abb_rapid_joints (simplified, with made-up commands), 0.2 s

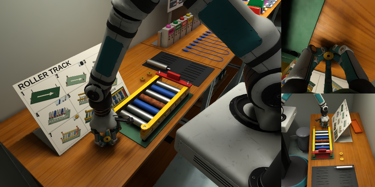R joints -34 42 114 0 25 -41, 448 264 11, 0 0 -100, 25 97 0, 25, tips 0 -19 147, 19 -6 147, 13 17 146, -11 16 147, -18 -6 146. Torso joints 780. Base. Camera -41 501 662, 60 -50 -63, -65 -76 -1
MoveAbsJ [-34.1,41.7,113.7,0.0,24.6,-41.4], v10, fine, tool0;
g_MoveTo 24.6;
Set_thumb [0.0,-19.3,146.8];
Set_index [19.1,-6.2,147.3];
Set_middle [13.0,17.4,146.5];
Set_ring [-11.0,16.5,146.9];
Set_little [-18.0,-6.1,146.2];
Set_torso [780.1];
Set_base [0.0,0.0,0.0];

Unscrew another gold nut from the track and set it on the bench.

MoveAbsJ [-34.1,41.7,113.8,0.0,24.5,-41.5], v10, fine, tool0;
g_MoveTo 27.1;
Set_thumb [0.0,-19.8,146.5];
Set_index [21.0,-6.4,146.7];
Set_middle [13.4,19.4,145.9];
Set_ring [-11.7,18.3,146.4];
Set_little [-19.7,-6.6,145.6];
